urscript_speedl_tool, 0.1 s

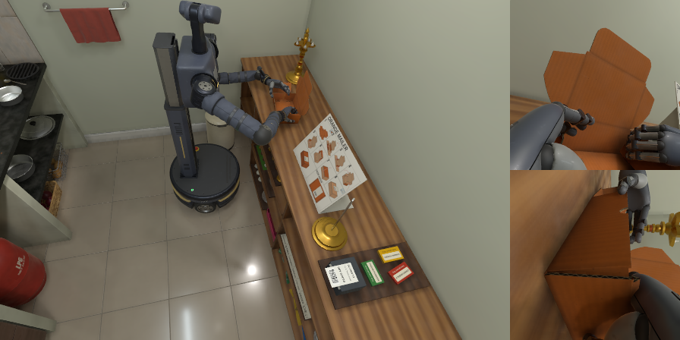R 318 1156 1265, 75 65 11, -3 -14 99, 19, tips 13 35 123, 21 70 124, 4 68 124, -12 70 121, -28 72 109. L 235 1112 1448, 18 31 -93, -94 33 -7, 89, tips 18 -2 124, 21 -105 124, 4 -107 124, -14 -106 122, -28 -106 101. Base. Camera 1186, 6 80 60, 100 -7 0

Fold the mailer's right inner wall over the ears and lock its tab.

speedl(in_tool([0.000, 0.000, 0.000, 0.00, 0.00, 0.00]), a=5) # right
rq_move(245) # right
set_thumb([0.000, 0.000, 0.000]) # right
set_index([0.000, 0.000, 0.000]) # right
set_middle([0.000, 0.000, 0.000]) # right
set_ring([0.000, 0.000, 0.000]) # right
set_little([0.000, 0.000, 0.000]) # right
speedl(in_tool([0.000, 0.000, 0.000, 0.00, 0.00, 0.00]), a=5) # left
rq_move(25) # left
set_thumb([0.000, 0.000, 0.000]) # left
set_index([0.000, 0.000, 0.000]) # left
set_middle([0.000, 0.000, 0.000]) # left
set_ring([0.000, 0.000, 0.000]) # left
set_little([0.000, 0.000, 0.000]) # left
set_base([0.000, 0.000, 0.00])
